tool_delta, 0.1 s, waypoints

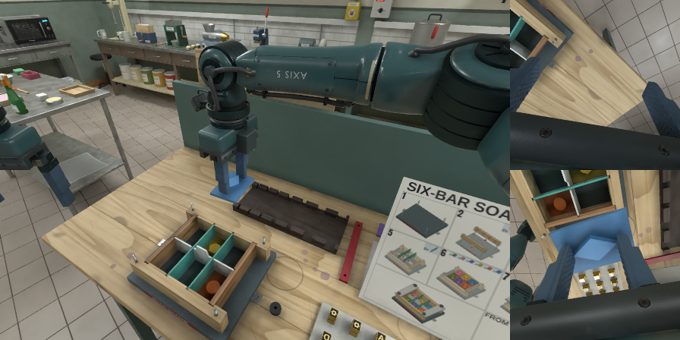R -42 298 380, 0 100 -1, 53 1 85, 47. L -371 278 304, 0 100 1, -100 0 0, 110. Base. Head 0 36. Camera 593, 0 59 81, 100 0 0

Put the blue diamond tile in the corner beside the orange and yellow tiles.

R510497583499500497490 L500500501500501500500 B500500500 E501498
